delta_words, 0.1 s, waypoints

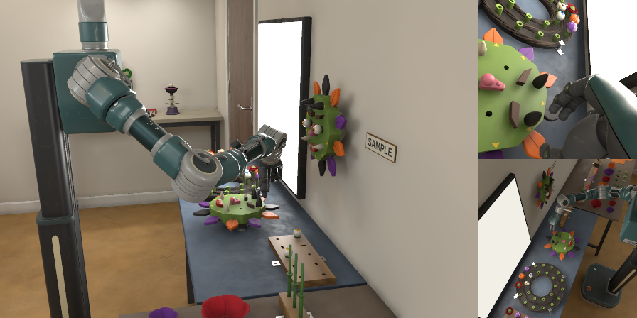R 79 495 1328, -2 100 -1, 7 1 100, 38, tips 15 20 124, 24 73 125, 6 73 125, -10 40 64, -21 39 59. Base. Camera 626, 0 28 96, 100 1 0

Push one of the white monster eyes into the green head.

R right 50 down 21 near 59 tipaway 0 open 1t500499500i500500500m501500500r500500501l500500500 B500500500
